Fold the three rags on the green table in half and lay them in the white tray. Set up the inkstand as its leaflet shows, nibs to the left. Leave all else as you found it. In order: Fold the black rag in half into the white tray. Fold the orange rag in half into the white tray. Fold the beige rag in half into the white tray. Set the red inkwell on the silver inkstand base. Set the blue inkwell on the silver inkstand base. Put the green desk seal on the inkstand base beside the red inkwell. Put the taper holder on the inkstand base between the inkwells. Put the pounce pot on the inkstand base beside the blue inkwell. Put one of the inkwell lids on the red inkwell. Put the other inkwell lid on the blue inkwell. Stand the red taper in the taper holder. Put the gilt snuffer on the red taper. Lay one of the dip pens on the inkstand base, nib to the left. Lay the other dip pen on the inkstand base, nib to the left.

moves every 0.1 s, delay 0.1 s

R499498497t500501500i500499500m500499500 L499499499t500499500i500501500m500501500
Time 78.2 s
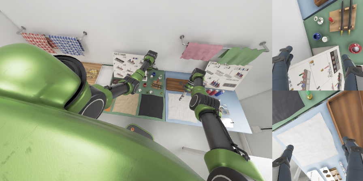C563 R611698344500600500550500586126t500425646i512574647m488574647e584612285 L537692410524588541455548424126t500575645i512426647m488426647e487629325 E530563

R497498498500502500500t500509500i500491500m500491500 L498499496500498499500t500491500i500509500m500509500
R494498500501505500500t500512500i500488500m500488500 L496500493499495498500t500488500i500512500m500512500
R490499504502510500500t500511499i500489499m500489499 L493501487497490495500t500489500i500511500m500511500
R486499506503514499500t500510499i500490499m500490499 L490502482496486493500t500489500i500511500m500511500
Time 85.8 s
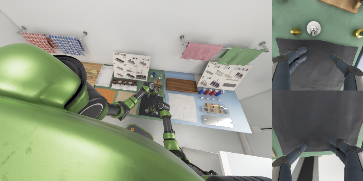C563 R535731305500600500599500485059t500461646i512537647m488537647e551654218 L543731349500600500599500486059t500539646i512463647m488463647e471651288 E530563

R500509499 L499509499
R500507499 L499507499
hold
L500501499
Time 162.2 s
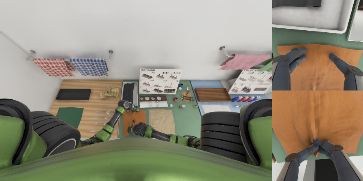C563 R490735262501600500600499499000t500494641i512500645m488507642e583648233 L490734308500600500600500499059t500539645i512462647m488463646e436653234 E500563

L494503499
L497504499
L499504499
L500503500
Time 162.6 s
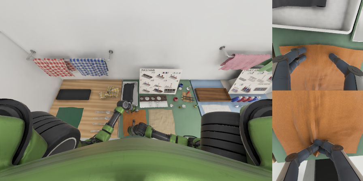C563 R490735262501600500600499499000t500494641i512500645m488507642e583648233 L488734308500600500600500499059t500539645i512462647m488463646e437653233 E500563

hold
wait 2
Lt500495500i500505500m500505500
hold
hold
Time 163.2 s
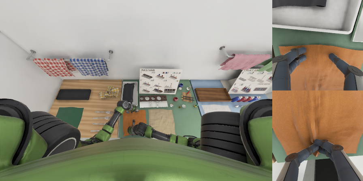C563 R490735262501600500600499499000t500494641i512500645m488507642e583648233 L488735309500600500600500499059t500538645i512462646m488463646e437653234 E500563

L499502499t500495500i500505500m500505500
Lt500495500m500505500
Lt500495500i500505500m500505500
Lt500495500i500505500m500505500
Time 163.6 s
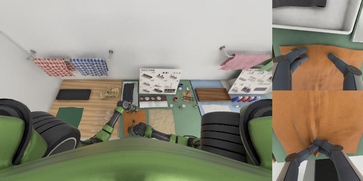C563 R490735262501600500600499499000t500494641i512500645m488507642e583648233 L488735309500600500600500499051t500535646i512464646m488468647e437653234 E500563

Lt500495500m500505500
Lt500495500i500505500m500505500
Lt500495500i500499500m500505500
Lt500499500i500499500m500505500
Lm500505500
Lm500506500
hold
Lt500494499i500504500m500505499
Lt500482495i500513498m500514496
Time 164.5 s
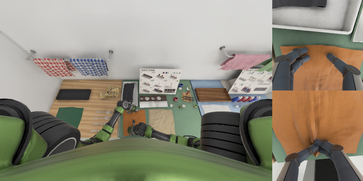C563 R490735262501600500600499499000t500494641i512500645m488507642e583648233 L488734309500600500600500499047t500533646i512466646m488472647e437653234 E500563

Lt500471490i500522495m500522493
Lt500472488i500525493m500524492
Lt500481492i500521494m500518494
Lt500489496i500514496m500513496
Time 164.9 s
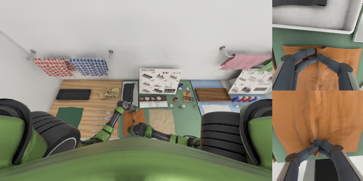C563 R490735262501600500600499499000t500494641i512500645m488507642e583648233 L488735308500600500600500499000t500504636i512488642m488494641e437653233 E500563

Lt500491498
Lt500489496i500510497m500513496
Lt500489496i500509498m500513496
Lt500488495i500510497m500514495
R500499499 L500499500t500487494i500510496m500515494
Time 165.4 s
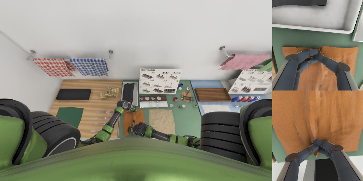C563 R491735262501600500600499499000t500494641i512500645m488507642e583648233 L488735308500600500600500499000t500503639i512493642m488495643e437653233 E500563

R500496499 L500496500t500486492i500511495m500516493
R500491499 L500492501t500485492i500511495
R500486499m500490496 L500486501i500511495
R499482499500500501500t500518490 L500482500i500510496m500515493
